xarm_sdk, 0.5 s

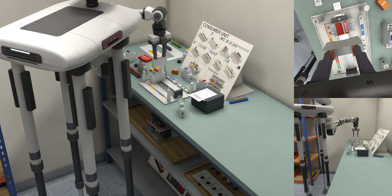R 575 -99 172, 0 0 -100, 86 -51 0, 44. Base. Camera -1208 -1036 1077, 75 43 -50, 48 -87 -3
arm.set_servo_cartesian([575.4, -99.2, 172.0, 180.0, -0.2, 59.2])
arm.set_gripper_position(339)
base.move(0.0, 0.0, 0.0)

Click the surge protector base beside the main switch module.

arm.set_servo_cartesian([575.8, -99.5, 157.3, 180.1, 0.0, 59.1])
arm.set_gripper_position(273)
base.move(-0.1, 0.0, 0.0)
